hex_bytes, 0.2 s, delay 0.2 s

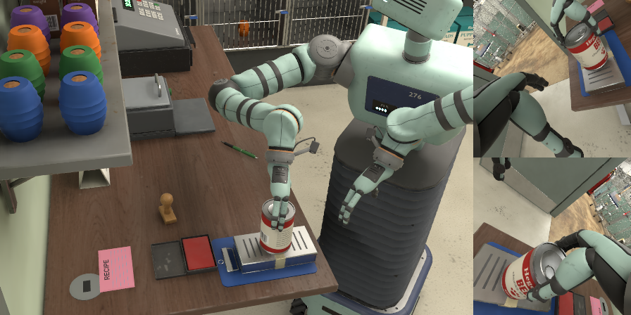R 126 821 888, -1 100 -1, -12 -1 -99, 71, tips 13 -2 105, 18 83 106, 3 80 106. L 301 795 885, 0 100 0, 72 0 70, 81, tips 13 20 98, 17 -99 98, 4 -100 99. Camera 961, 2 60 80, 100 -4 0

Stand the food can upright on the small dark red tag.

80080080080080080005880080080080080080080080D800800800800800800800000800800800800800800800800800
